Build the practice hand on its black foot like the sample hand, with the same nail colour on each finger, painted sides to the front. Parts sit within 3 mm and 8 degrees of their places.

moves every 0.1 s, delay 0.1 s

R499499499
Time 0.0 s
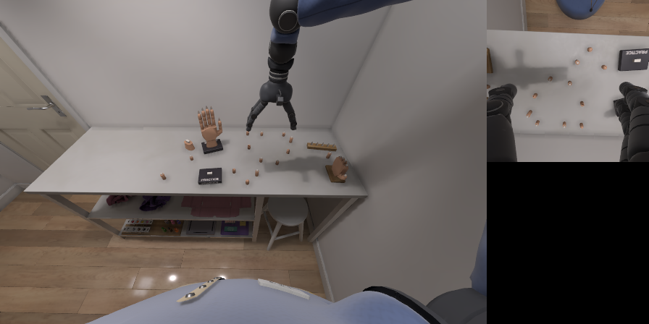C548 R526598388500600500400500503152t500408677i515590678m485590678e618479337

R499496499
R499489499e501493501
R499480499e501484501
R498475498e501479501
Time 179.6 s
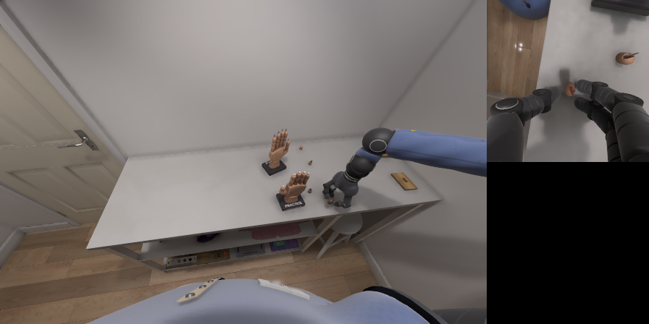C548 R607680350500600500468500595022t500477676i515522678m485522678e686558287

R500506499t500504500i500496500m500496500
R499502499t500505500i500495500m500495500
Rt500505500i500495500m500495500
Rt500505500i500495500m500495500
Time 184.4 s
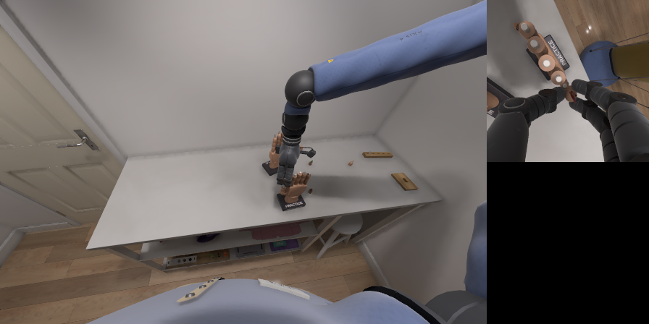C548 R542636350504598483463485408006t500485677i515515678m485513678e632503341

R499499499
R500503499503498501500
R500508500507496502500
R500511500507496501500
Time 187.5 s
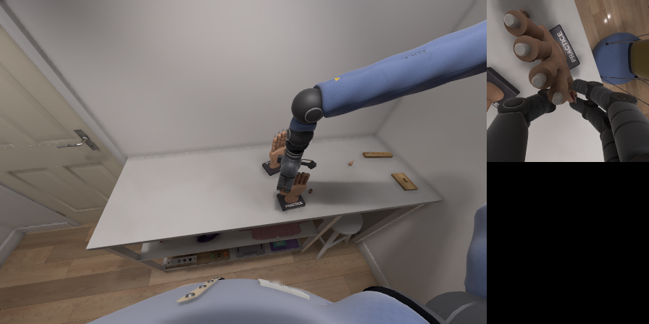C548 R542645350500600498468498405009t500483677i515516678m485514678e637509340

Rt500495500i500506500m500507500
Ri500503500m500504500
Ri500501500
Ri500499500
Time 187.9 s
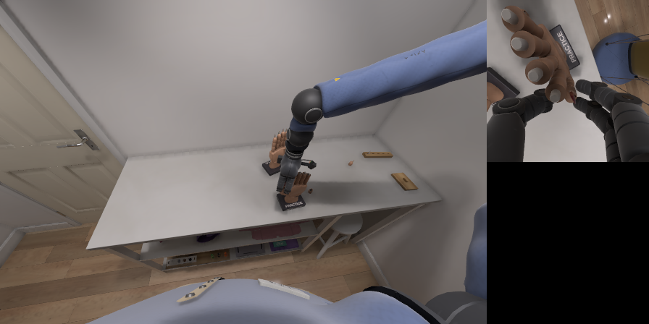C548 R542645350500600498468498405020t500478677i515521678m485520678e637509340

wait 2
R499499499500488500500
R499499499500479500500t500505500i500495500m500495500
R499498499500485500500t500506500i500494500m500494500
R499498499500495500500t500506500i500494500m500494500
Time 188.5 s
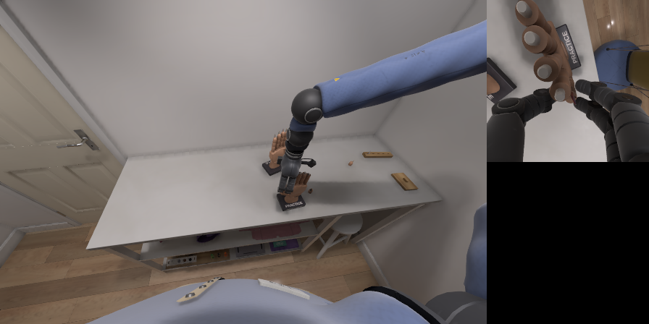C548 R542645350500600498486498401015t500480677i515518679m485518678e637509340

Rt500506500i500494500m500494500
Rt500501500i500497500m500494500
Rt500503499i500498499m500498499
Rt500503498
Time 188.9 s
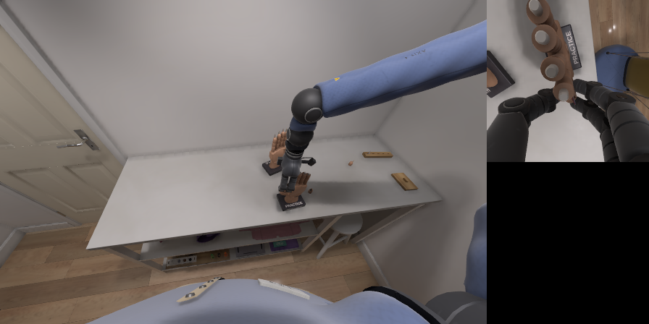C548 R542645350500600498488498401008t500483678i515515679m485514679e637509340

hold
hold
hold
R499499499500506499500
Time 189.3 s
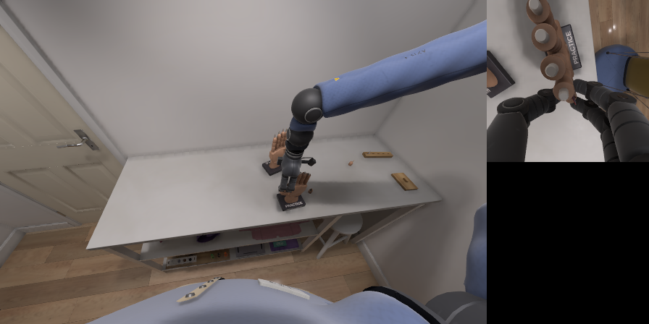C548 R542645350500600498488498401008t500484677i515515679m485515679e637509340

R499499498500513499500t500502499e503501499
R499499498500515500500
R500498499500514500500
R500499499500509500500
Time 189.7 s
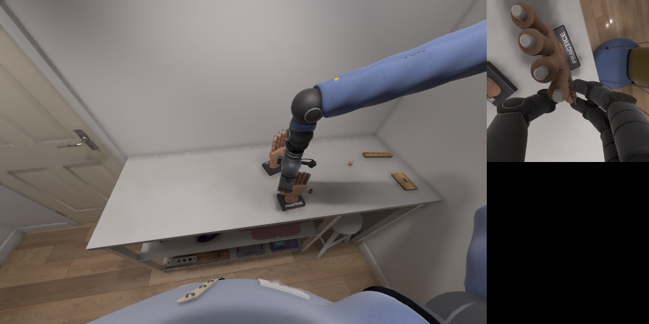C548 R543645350500600498471498404008t500484677i515515679m485514679e638509340

Rt500501500m500499500
R498500499i500499500
Rt500499500i500501500m500501500
Rt500498500i500503500m500502500
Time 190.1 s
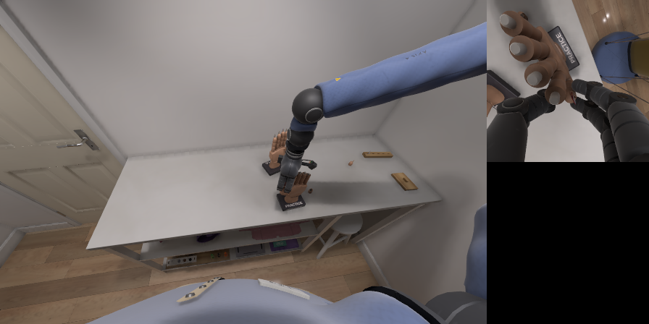C548 R542645350500600498466498406009t500483677i515515679m485515679e638510340

Rt500496500i500504500m500504500
Rt500495500i500505500m500505500
Rt500497500m500505500
hold
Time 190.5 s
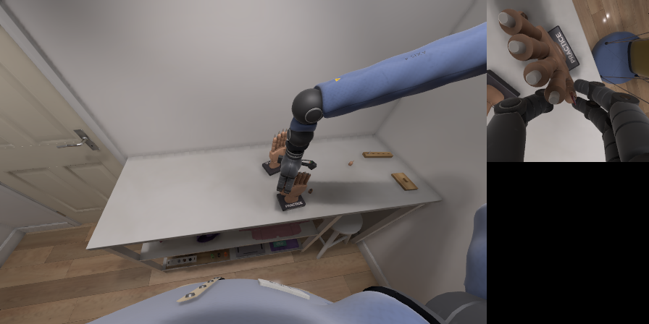C548 R542645350500600498466498406018t500479677i515520679m485519679e638510340

Rm500501500
hold
Ri500500499
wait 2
R499490499t500499499i500501500m500501499
R499479499e505486491
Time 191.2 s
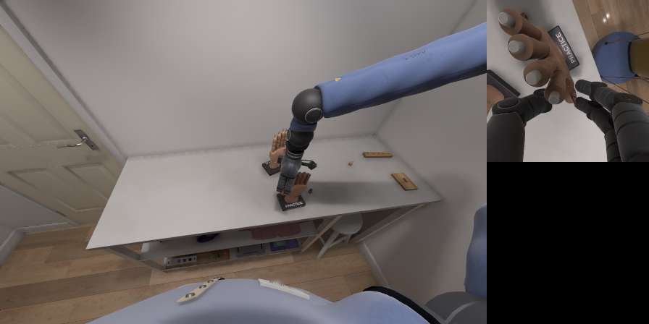C548 R543645350500600497466498406020t500478677i515521678m485521679e638509340

R499462499t500499500e506475484
R499447499e509468477
R503439501500501500500e514466470
R507436504500503500500e515468467
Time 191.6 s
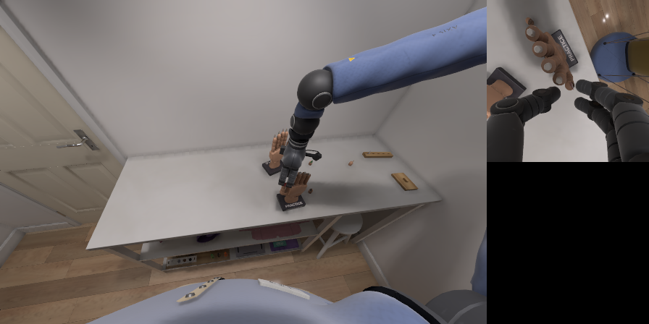C548 R543626350499600498466498406022t500477677i515521678m485522678e641495330

R513444507500504499500e517475468
R520453511500505499500e519483469
R527471515499507500500e522495473
R532486518499509500500
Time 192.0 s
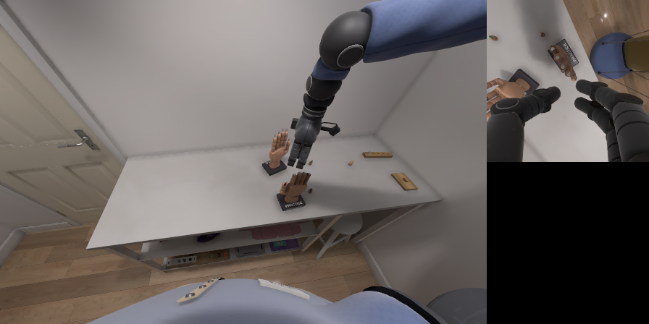C548 R551604354499600499459499409022t500477677i515521678m485522678e649487317

R539495521500511499500
R544498524500512499500
R551498526500513499500e524513478
R555499528501514498500e523512478
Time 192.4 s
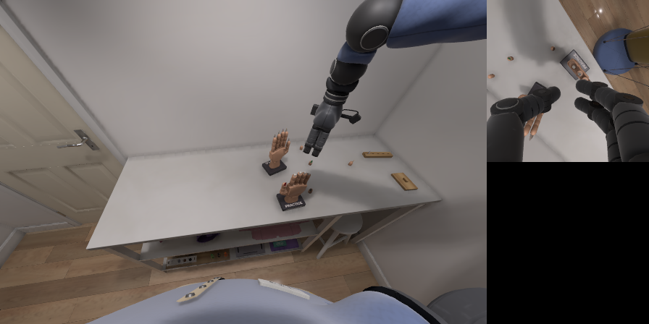C548 R566602363499600498446497416022t500477677i515521678m485522678e658491310

R557499530501515498500e521514481
R557499531501516498500e514504482
R559499532501516498500e509498484
R559500532501515498500e511509489
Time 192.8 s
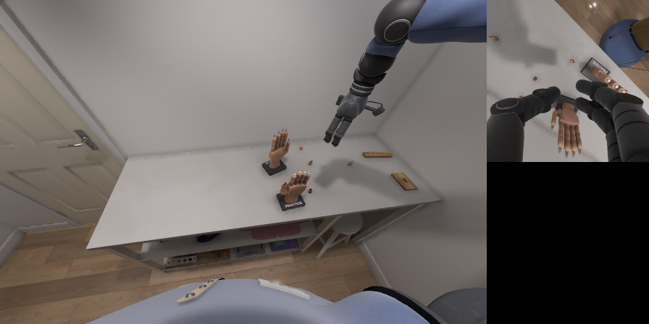C548 R594602378498600498427497432022t500477677i515521678m485522678e666494299

R558507531502515498500e512519495
R560517531501516498500e510521500
R560529531501516498500e507522506
R558542531501515498500e505525510
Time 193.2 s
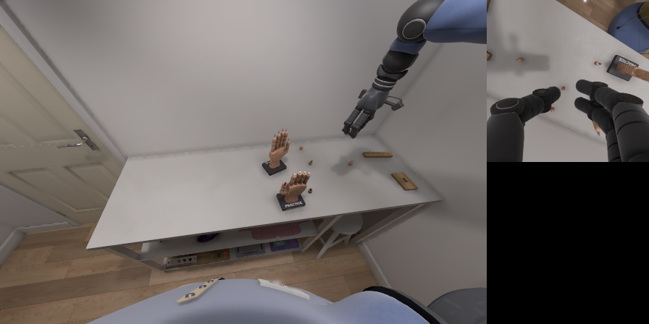C548 R621607393498600498413498451022t500477677i515521678m485522678e670502299

R555553529502515498500e504530514
R551561527502514498500e502533517
R544564522502511499500e500533519
R538566519502510499500e498535521
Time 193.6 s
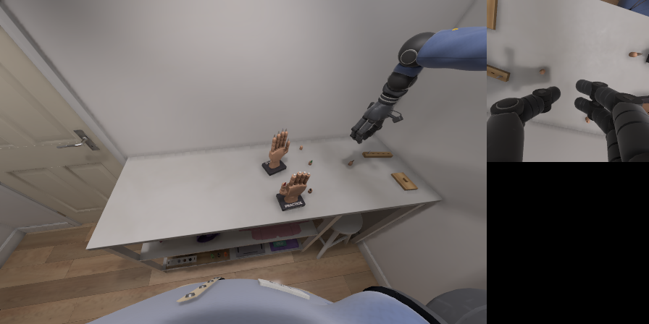C548 R644632406499600498404498471022t500477677i515521678m485522678e670515306

R531564516502509498500e496534521
R525560513502507498500
R519552510502505499500
R513541507502503499500
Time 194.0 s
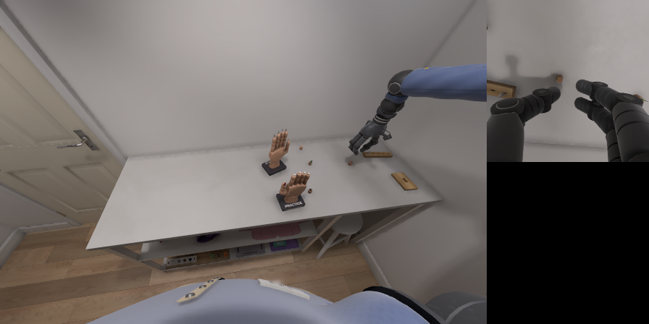C548 R658660412499600498401499483022t500477677i515521678m485522678e668528314

R507528503
R502516500
R499506499
R499501499501501500500
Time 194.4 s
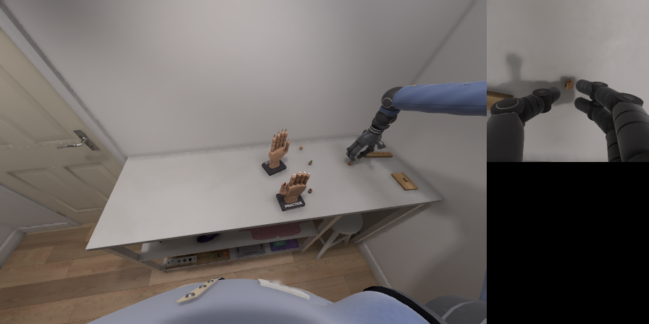C548 R661672414500600500401500485022t500477677i515521678m485522678e668534316

hold
hold
hold
hold
R498501499e499512504
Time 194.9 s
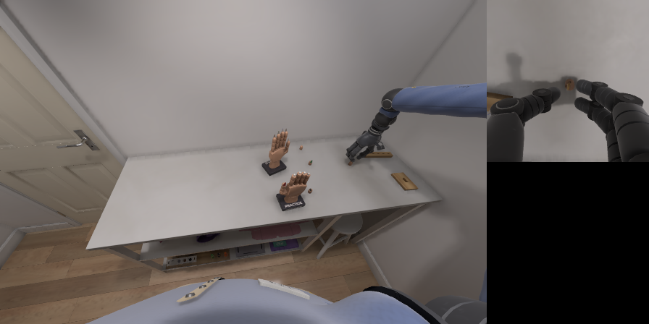C548 R661672414499600500401499486022t500477677i515521678m485522678e668534316

R499505499500502500500e500516503
R500511499e501520502
R499515499e501524502
R499517499e500524503
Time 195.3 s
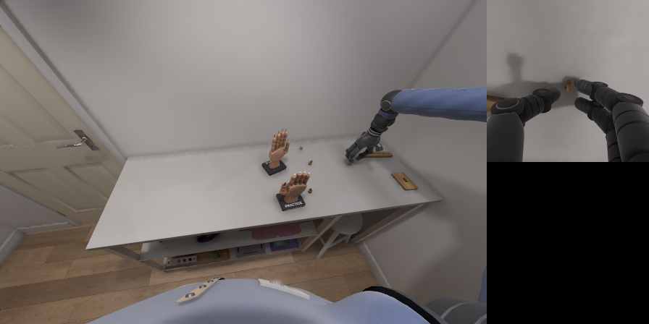C548 R661676415499600500401499487022t500477677i515521678m485522678e669541316

R499516499e498519505
R499511499e497513505
R499507499t500504500i500496500m500497500
Rt500505500m500496500
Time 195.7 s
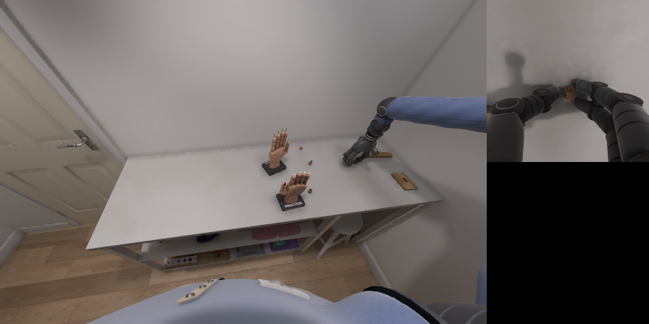C548 R661682414499600500401499487022t500477677i515521678m485522678e669545316

R499498499t500505500i500495500m500496500
Rt500505500i500495500m500496500
Rt500505500i500495500m500496500
Rt500505500i500495500m500496500
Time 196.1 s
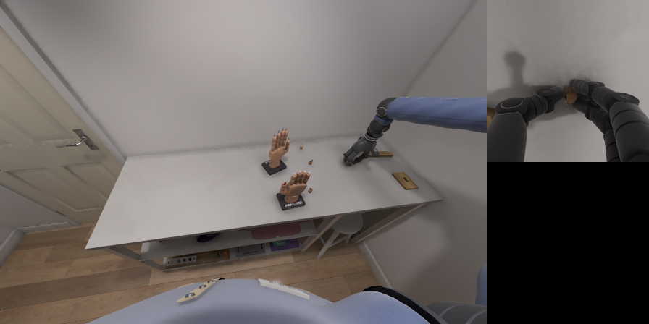C548 R661682414499600500401499487010t500483677i515516678m485517678e669545316

Rt500500499i500501500m500499500
Rt500504498i500497498m500499499
Rt500505498i500496498m500498499
hold
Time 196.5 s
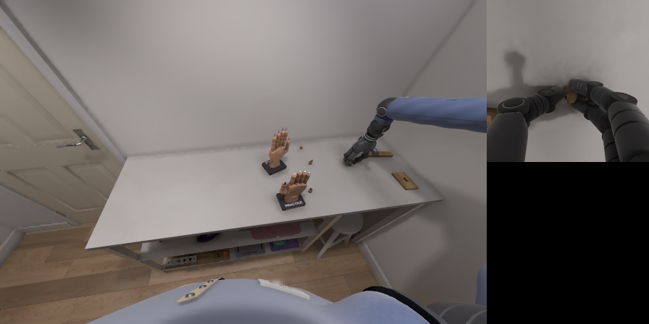C548 R661682414499600500401499487009t500484677i515515678m485516678e669545316

R499497499
R497492498
R495485497500501499500m500497499
R491474494500503499500
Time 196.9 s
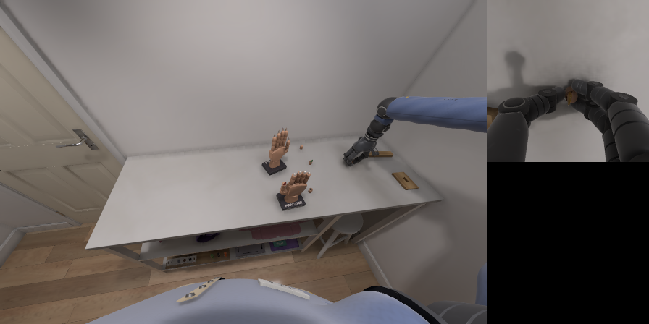C548 R660680414500600500401500488008t500485677i515515678m485516678e670544315

R485464491499504500500
R478451488499505500500e505482491
R471440485499506500500e505476489
R465434481498508500500e505474487
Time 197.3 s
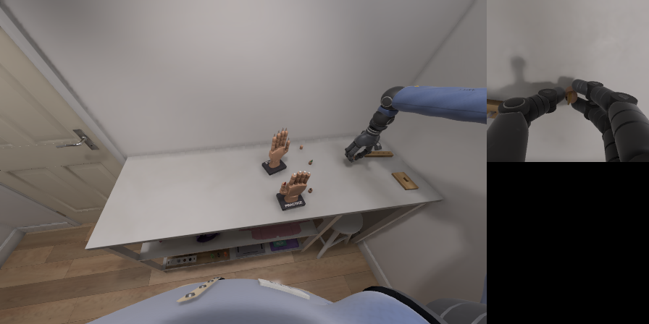C548 R653664410500600500400500494008t500485677i515515678m485516678e673536308

R458433478498509500500e502475490
R452432475497511500500e500474492
R446432471497512500500e498476495
R444439470497513500500e495474498
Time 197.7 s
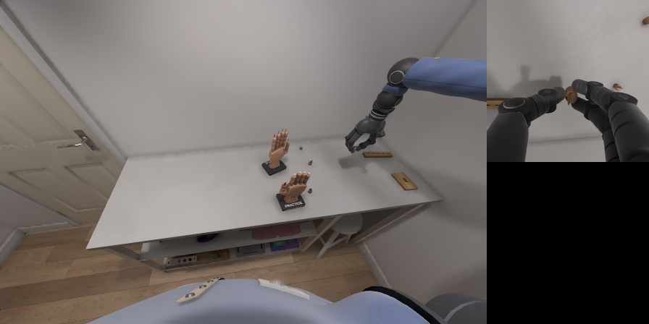C548 R635635400501600499400501510008t500485677i515515678m485516678e675524303

R444448470496513500500e489466503
R442458469496513500500e486464506
R440468468497514500500e485469507
R438479467497514500500e480464509
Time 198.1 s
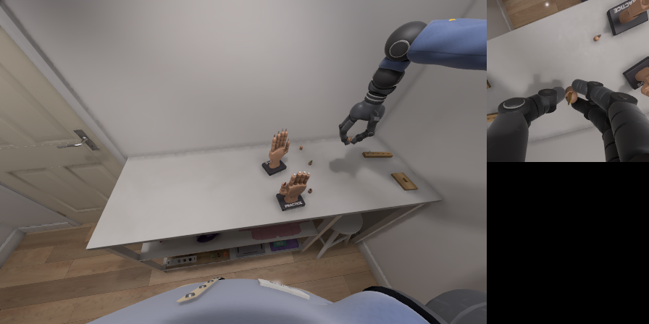C548 R611614387502600496404503529008t500485677i515515678m485516678e670510303

R439489466497514499500e475459512
R440495466497514499500e477471515
R439498466497514500500e479486519
R442500468497514500500e481494521
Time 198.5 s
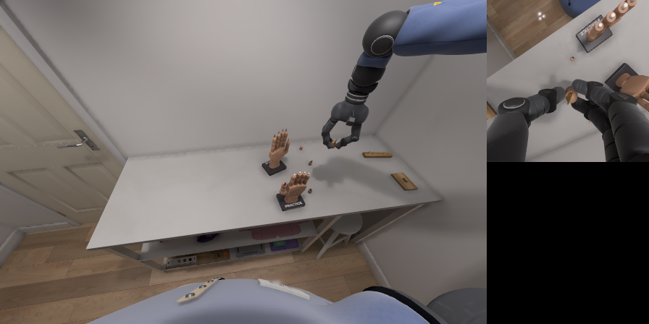C548 R586610372503600493413506548008t500485677i515515678m485516678e660496310

R445499470497513500500e480495522
R450499473498511500500e481496520
R455499476498510500500e482497519
R462500479498509500500e484499517
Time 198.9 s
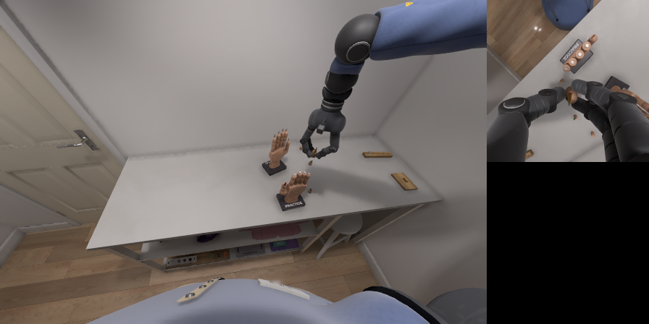C548 R563610360503600491423509563007t500485677i515515678m485516678e650492319

R469501482498507500500e487500514
R476506486499505500500
R482511490499504500500
R489513494
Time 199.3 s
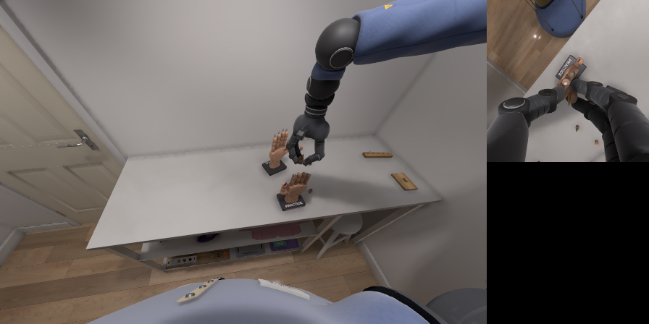C548 R552612353504599489430510570007t500485677i515515678m485516678e644492326

R495512497500501501500
R498507498
hold
R498499498
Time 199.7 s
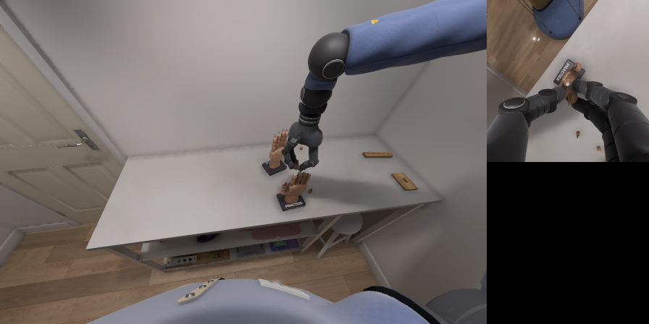C548 R550617352503599488431510572007t500485677i515515678m485516678e644495328

hold
hold
R500504495503502500500
R502509491507504501500
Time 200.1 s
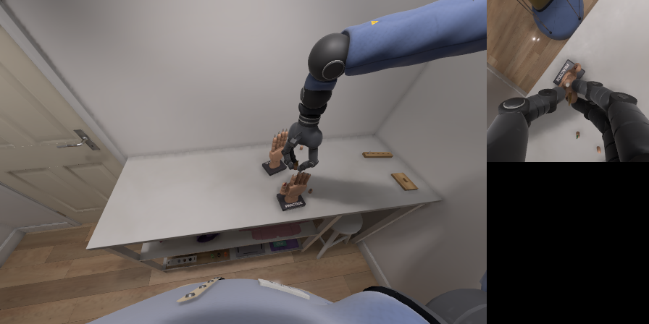C548 R550617352503599489431510572007t500485677i515515678m485516678e644495327

R503512491507503501500
R502512494504501501500e507508497
R499509497502501500500e503505500
R497504499
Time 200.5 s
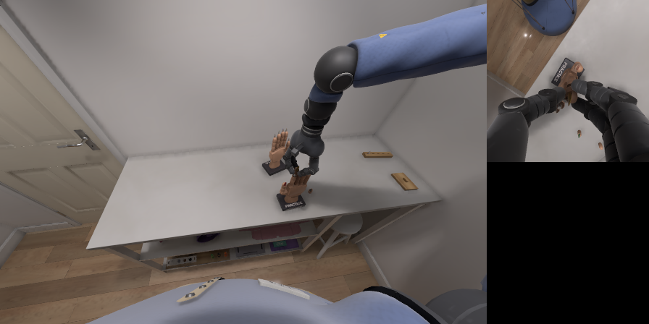C548 R551623350501600497434503575007t500485677i515514678m485516678e647498327

R498502500
R499501499
R499501498
R499501498
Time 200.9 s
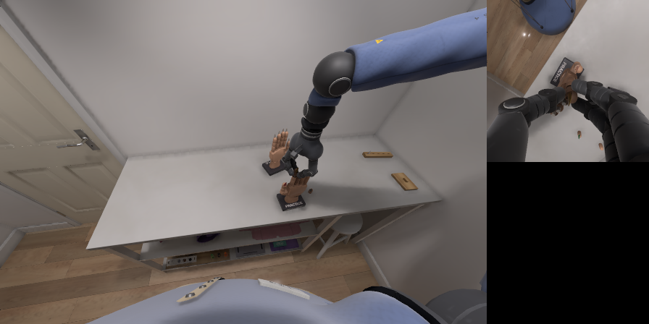C548 R551624349501600497434503575007t500485677i515514678m485516678e647499327

R499501499
R499501499
R499501499
hold
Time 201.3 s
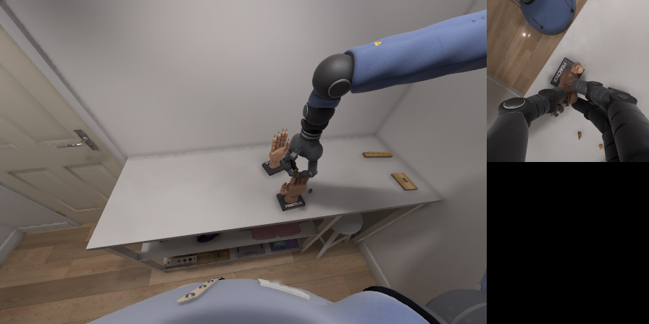C548 R551625349501600497434503575007t500485677i515514678m485516678e647500327

hold
R499500498503500501500
R498501498506500502500t500502499i500499500
R499501498505500502500m500498499
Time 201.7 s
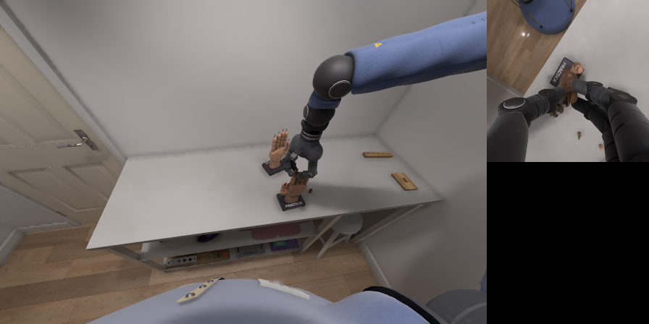C548 R551626349500600500434500575008t500485677i515515678m485516678e649501326

R499501498t500501499
Ri500499500m500499500
Rt500501500
Rt500501500i500499500
